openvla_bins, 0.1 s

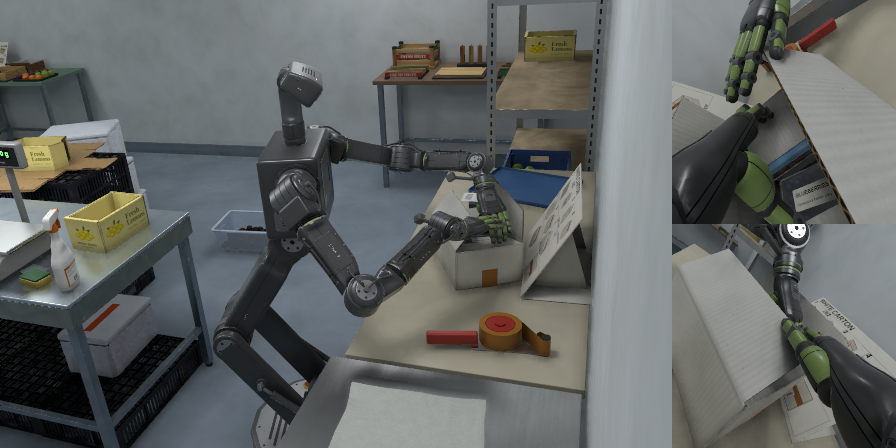R 401 65 1899, 34 69 63, 61 -68 41, 30, tips 59 103 73, 27 144 97, 4 154 102, -18 145 98, -39 120 89. L 466 31 2027, 9 91 39, -11 -38 92, 96, tips 15 36 106, 21 -129 107, 4 -132 107, -13 -131 104, -31 -125 83. Base. Camera 1845, -9 -90 -42

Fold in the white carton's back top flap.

128 128 128 128 128 128 81 128 128 128 128 129 126 128 128 128 128 128 128 128 128 128 128 128 128 128 128 128 255 128 128 128 128 128 128 128 129 128 128 128 128 128 128 128 128 128 128
